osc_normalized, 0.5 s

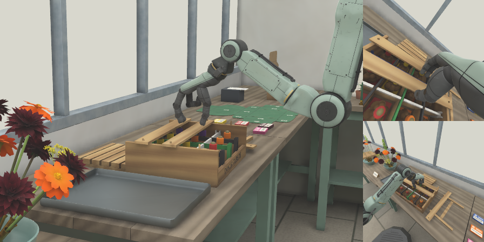R 477 -293 152, 1 -5 -100, 82 -57 4, 54, tips 20 19 148, 31 92 150, 8 93 150, -13 50 77. Base. Camera 776 1284 467, -16 -97 -20, -99 16 1

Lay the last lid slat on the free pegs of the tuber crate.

[-0.139, -0.332, 0.024, 0.008, -0.010, -0.568, 0.05, 0.000, 0.000, 0.000, 0.000, 0.000, 0.000, 0.000, 0.000, 0.000, 0.000, -0.007, 0.008, 0.000, 0.000, 0.000]
